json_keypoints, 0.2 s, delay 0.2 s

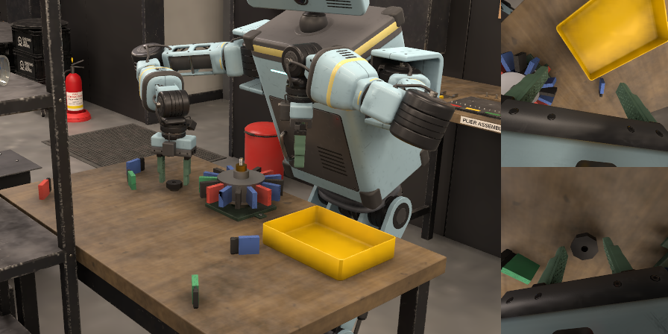R 353 -242 31, 0 0 -100, -58 81 0, 58. L 309 189 205, 0 0 -100, 68 73 0, 110. Base. Camera 1363 1268 682, -61 -72 -32, -77 64 2
{"right": {"points": [352.4, -241.6, 150.5, 375.6, -273.2, 30.6, 330.1, -210.1, 30.4]}, "left": {"points": [309.0, 189.0, 325.3, 353.7, 236.3, 205.4, 265.0, 141.3, 205.3]}, "base": [0.0, 0.0, 0.000]}

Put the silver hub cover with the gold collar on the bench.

{"right": {"points": [341.3, -199.6, 216.9, 353.9, -237.4, 97.2, 328.8, -163.7, 96.6]}, "left": {"points": [308.8, 189.1, 325.4, 353.6, 236.4, 205.4, 264.9, 141.4, 205.3]}}
